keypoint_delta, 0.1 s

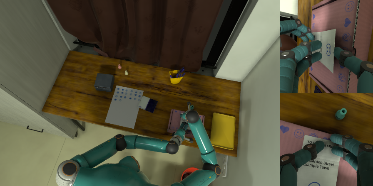R 259 1320 463, 8 92 38, 99 -12 7, 10, tips 0 -12 143, 12 15 146, -12 16 144. L 234 1306 374, 47 60 65, -13 77 -62, 18, tips 0 20 145, 12 -16 147, -12 -15 147. Base. Camera 2242, -4 90 43, 100 4 0

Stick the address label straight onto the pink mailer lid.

R499510500490502497504501498t500494502i500502500m500501502 L502488508495516482496528483t500498500i500500499m500500500
